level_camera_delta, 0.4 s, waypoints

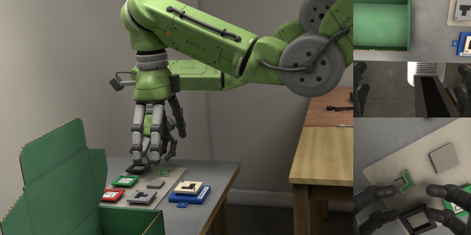R -101 454 1206, -1 100 -1, -70 -2 -71, 36, tips 18 -26 131, 18 26 130, -18 26 131, -18 -27 130. L -56 279 845, 0 100 0, 33 0 94, 126, tips 18 74 147, 18 -74 147, -18 -74 147, -18 74 147. Base. Camera 495, -2 26 96, 100 9 0

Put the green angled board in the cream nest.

R506501485499580503501t500500500i500500500m500500500r500500500 L501500500 B500500500
